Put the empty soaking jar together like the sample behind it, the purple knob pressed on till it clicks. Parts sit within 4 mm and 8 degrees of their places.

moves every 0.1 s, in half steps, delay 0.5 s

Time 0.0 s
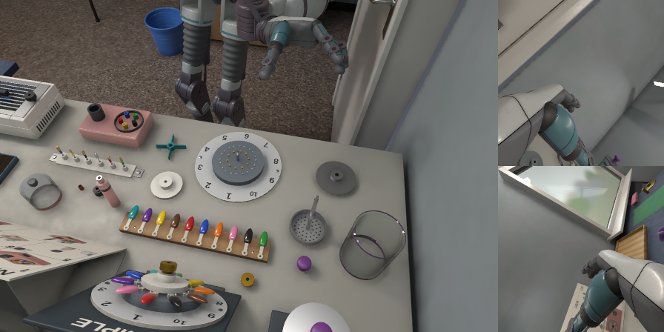C554 R363578397525495403404513475119t521486652i530630654m506630655e381634556 L527605385493508401404527509119t521513652i530370654m506370654e581613523

hold
Li499500500m500502500
Li497500500m500524498
Li494500500m500554482
Li493500499m502567454
Lm503550448
Lm502523462
Lm501506484
Lm500502492
Lm500500494
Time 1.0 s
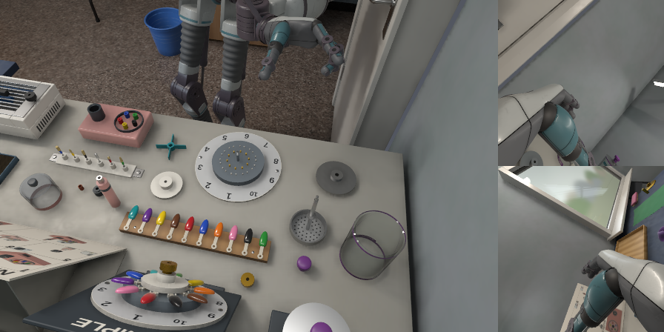C554 R363578397525495403404513475119t521486652i530630654m506630655e381634556 L527605385493508401404527509096t521514652i524372653m506423636e581613523

B501498500
B503492500
B505484500
B508476500
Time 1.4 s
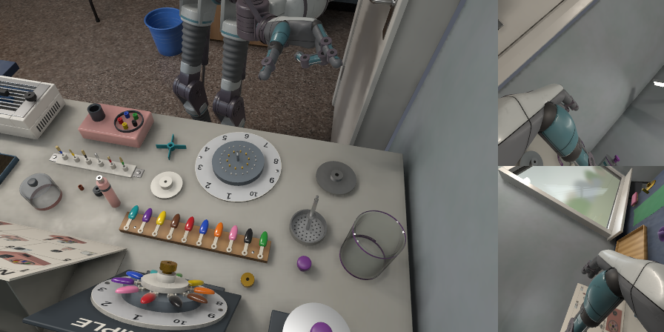C554 R363578397525495403404513475119t521486652i530630654m506630655e381634556 L527605385493508401404527509083t521514652i522375654m508446598e581613523

B510471500
B511468500
B510469500
B509472500
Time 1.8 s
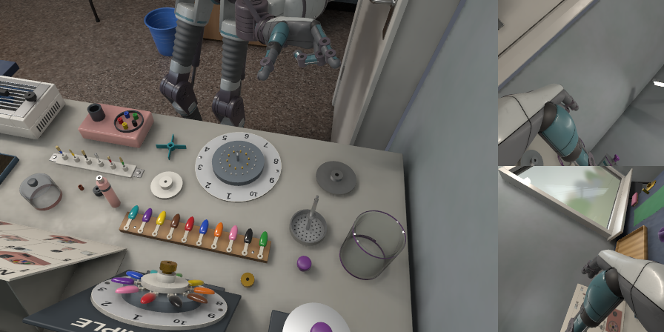C554 R362578397525495403404513475119t521486652i530630654m506630655e380634557 L525605385493508401404527509084t521514652i522375654m508445593e580613523

B508477500
B506483500
B503491500
hold
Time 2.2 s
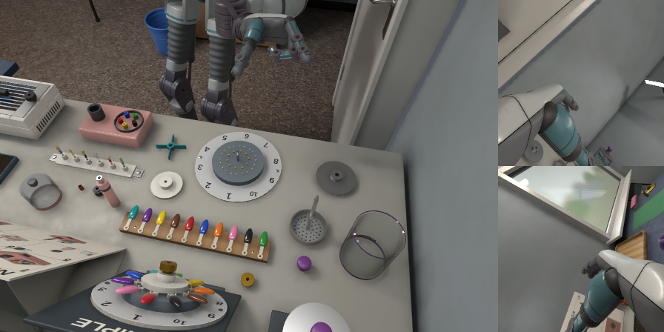C554 R346578401525495403404514475119t521486652i530630654m506630655e365634560 L510605389493508401404527509084t521514652i522375654m508446593e564613527

hold
hold
hold
hold
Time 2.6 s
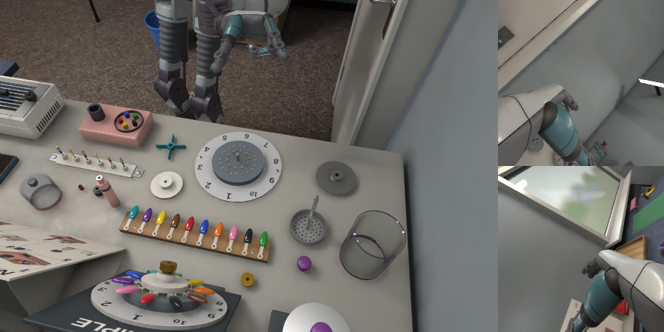C554 R338578403525495403404514475119t521486652i530630654m506630655e357634562 L502604391493508401404527509084t521514652i522375654m508446593e557613529

hold
hold
hold
L496506501503500500500t500498501i499502501
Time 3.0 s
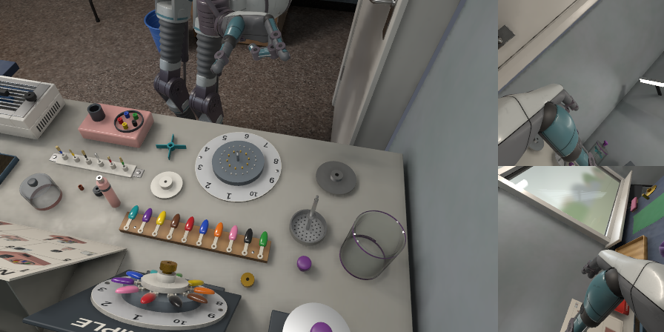C554 R339578403525495403404513475119t521486652i530630654m506630655e357634562 L503605391493508401404527509084t521514652i522375654m508446593e557613529

L484514503507500502500t500495501i499506500
L471526506511498504500t500492501i500509500
L461538506517498504500t500489501i500510500
L451550509522498505500t500488501i500510500
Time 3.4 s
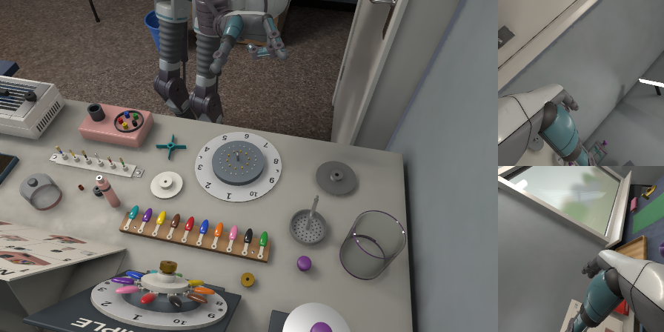C554 R339578403525495403404513475119t521486652i530630654m506630655e357634562 L502605391493508401404527509084t521514652i522375654m508446593e556613529

L446556510525498508500i500510500
L444558510526498507500t500495499i500511500
L441558510526496507500t500494499i500511500e441534497
L441558510526496507500t500492499i500511500
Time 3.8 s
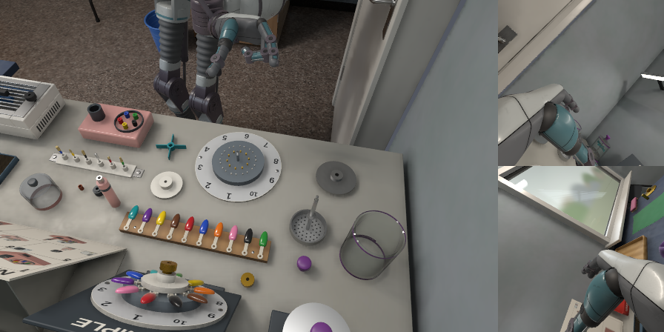C554 R339578403525495403404513475119t521486652i530630654m506630655e357634562 L497610392494516401403524510071t522506654i522384654m508446593e551617530

L442558509526496507500t499490500i500511500e453528477
L442560509526496507500t500490500i500505500e465526461
L442560509526496507500t500489500i500505500e472524448
L442560509528494508500t500489500i500504500e468524449
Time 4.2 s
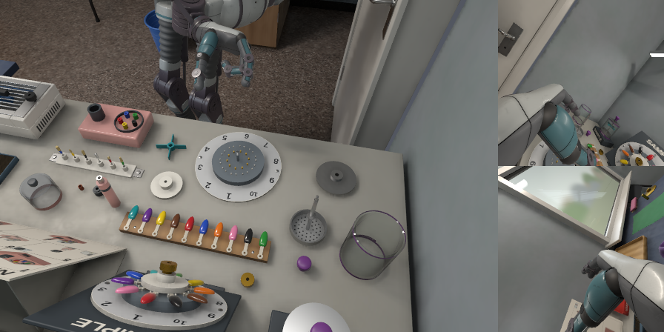C554 R339578403525495403404513475119t521486652i530630654m506630655e357634562 L486622394495531405402518511056t522497654i522396655m508446593e542622530

L442556509528494508500t500490500e448524465
L442558509528494506500t500491499i501512498m500500498
L442560509527494504500t500501500i500501500m501500500
L447552508524494507500t500501500
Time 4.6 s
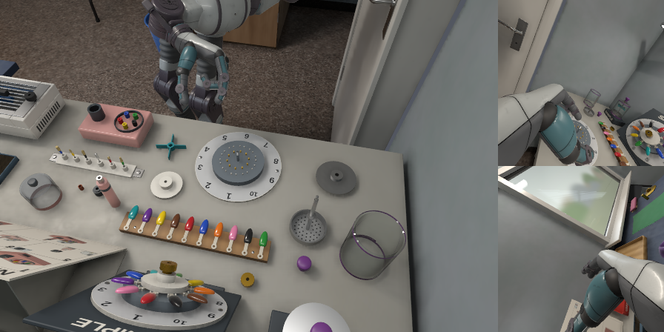C554 R339578403525495403404514475119t521486652i530630654m506630655e357634562 L472637397496550413401510510038t521484653i522406655m508446593e529630523

L455544506521496506500t500500501m500500501
L470532504515498503500t500498500
L481520502510498502500
L491510502
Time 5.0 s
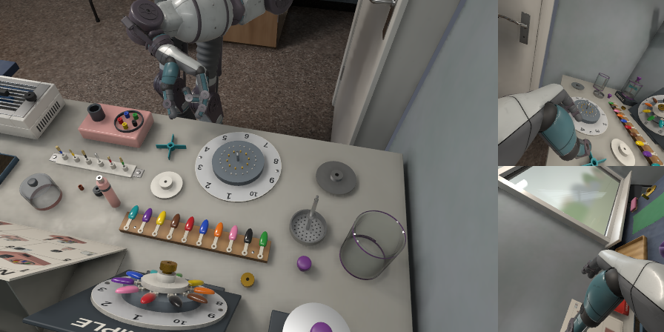C554 R339578403525495403404513475119t521486652i530630654m506630655e357634562 L461649399497563423400504507024t521474653i522414654m508446592e520634519

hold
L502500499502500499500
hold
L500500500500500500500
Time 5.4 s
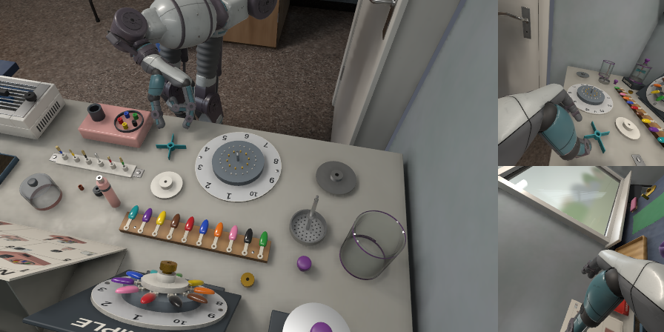C554 R339578403525495403404513475119t521486652i530630654m506630655e357634562 L452658400497573432400500504026t521474653i522410655m509446593e506638518

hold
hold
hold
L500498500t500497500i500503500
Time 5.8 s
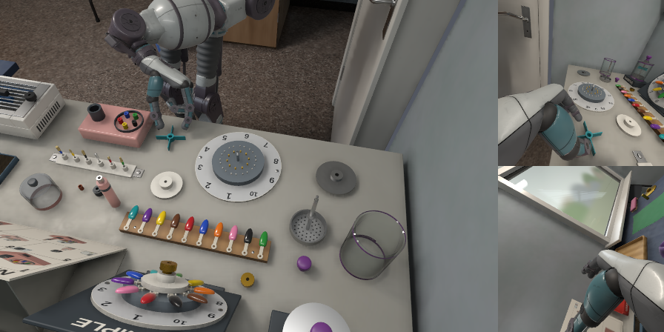C554 R339578403525495403404513475119t521486652i530630654m506630655e357634562 L452658400497574433400500504026t522474653i522410655m508446593e505638518

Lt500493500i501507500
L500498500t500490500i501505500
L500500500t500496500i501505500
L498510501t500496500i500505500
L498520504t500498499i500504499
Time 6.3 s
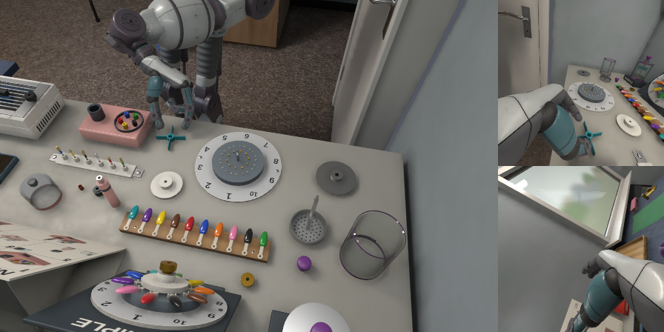C554 R339578403525495403404513475119t521486652i530630654m506630655e357634562 L452658401497574433400500504026t521474653i522410655m508446593e505638518

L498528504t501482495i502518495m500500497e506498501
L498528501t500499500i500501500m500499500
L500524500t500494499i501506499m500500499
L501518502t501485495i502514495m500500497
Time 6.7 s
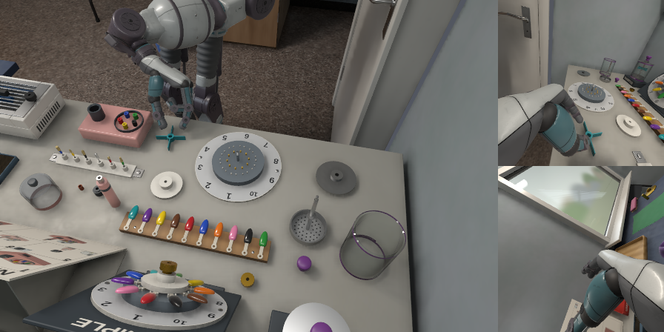C554 R339578403525495403404513475119t521486652i530630654m506630655e357634562 L452659401497574433400500504014t522466653i523417655m508446593e505638518

Lt500480493i504522492
Lt498488496i502512496m500500496
L500510497t496497500i500502500m500500496
Lt495504502i498495502m500500496
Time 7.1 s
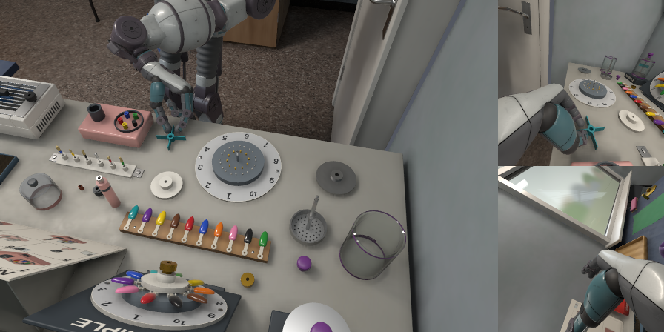C554 R339578403525495403404513475119t521486652i530630654m506630655e357634562 L452664401497574432400500504000t524456651i524426653m509445592e506637518

Lt495511503i498489503m500500496
Li498489503m500500496
Lm500500501
Lt495509502i498490503m500500504
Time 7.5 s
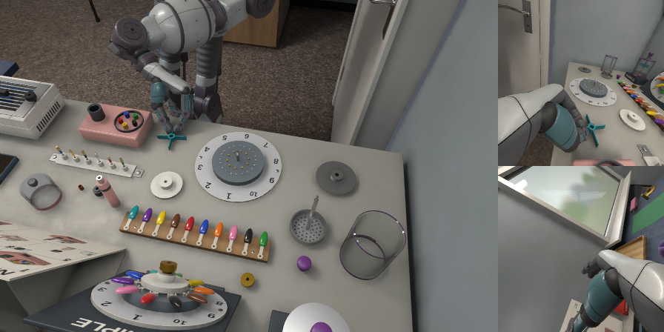C554 R339578403525495403404514475119t521486652i530630654m506630655e357634562 L452664401497573432400500504000t527451650i526434651m509445587e506637519

Lt495506502i499494503m500500506
L502506499t496501501i500498502
L504502499t496497500i500502500m500500499
Lt497493498i501505498m500500496
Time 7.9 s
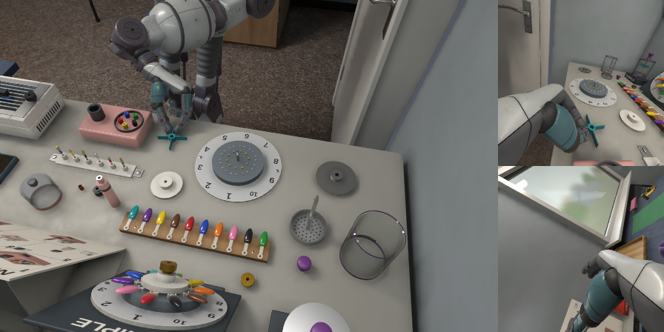C554 R339578403525495403404514475119t521486652i530630654m506630655e357634562 L452664401497573432400500504000t526454651i525431652m509445583e506637519

Lt497492498i501506498
Lm500500496
Li500504499m500500496
Lt497494498
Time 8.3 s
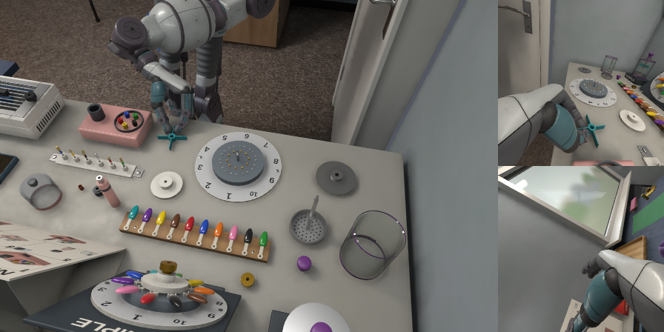C554 R339578403525495403404514475119t521486652i530630654m506630655e357634562 L452664401497573432400500504000t526455652i525431653m509445588e506637519

Li500505499m500500497
Lm500499497
hold
Lt497493498i501505498
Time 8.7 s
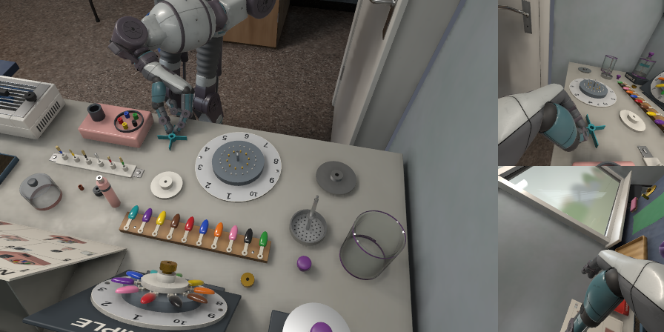C554 R339578403525495403404513475119t521486652i530630654m506630655e357634562 L452664401497574432400500504000t526452651i526433652m509445583e506637519

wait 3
Li501506498
hold
hold
L502490499
L504474499
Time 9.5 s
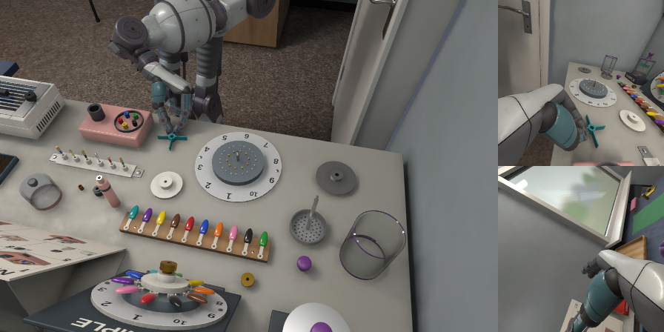C554 R339578403525495403404513475119t521486652i530630654m506630655e357634562 L452664401497574432400500504000t526452651i525434653m509444579e506637519

L512454490500498500500t499495499i501504499
L526442481500494500500t499499500i500501500e502502477
L547438466500492500500t499500500i499499500
L564444452500492500500i500501500m500500501
L574454445500492500500t500499500
L578460444499492498500m500500502e527500457
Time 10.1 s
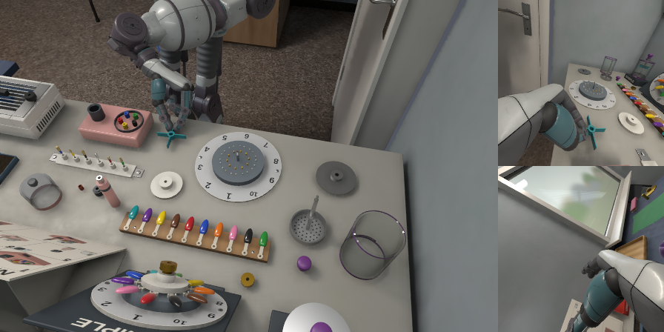C554 R339578403525495403404513475119t521486652i530630654m506630655e357634562 L453658400497574433400500504000t524452651i525433653m509444579e506637518

L580462442499492498500e530498455
L581466441500492500500e527496457
L580468440500492500500t501498499i500502499e524494457
L581472441500492497500t501496499i500503499m500500499e526494456
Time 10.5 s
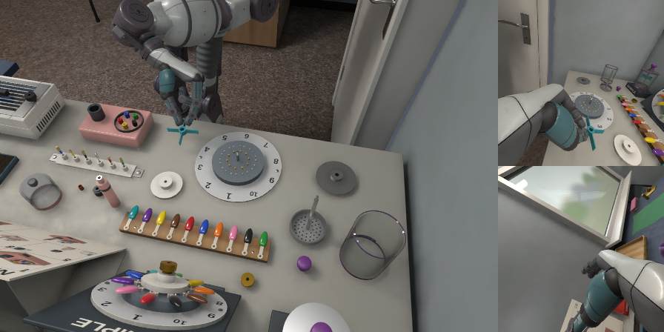C554 R339578403525495403404513475119t521486652i530630654m506630655e357633562 L466647391501574433400499498000t523453652i525432654m509444579e509638511

L581472441500492497500t501495499i500504499e518496459
L581472441499492498500t501494498i501505498e487504472
L581472441500492500500t501493498i501507498m500500499e483504473
L580472442500492500500t501492497i501508497e494498461
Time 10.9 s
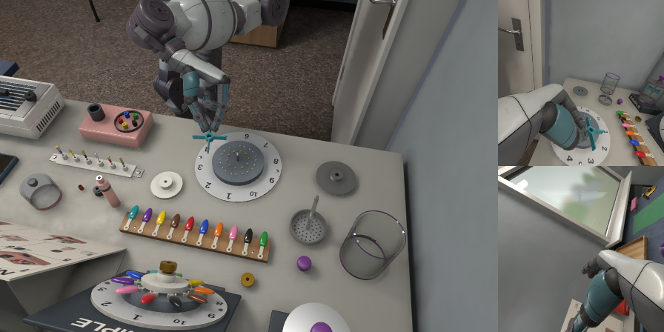C554 R339578403525495403404513475119t521486652i530630654m506630655e357633562 L483639379505574433400499492000t523453652i525432654m509444581e515637502

L581468441499492498500e480500460
L582474443499490498500t502492497i501508497e480500457
L576472445499490498500t502492498e473502455
L567472450499492498500e470500454
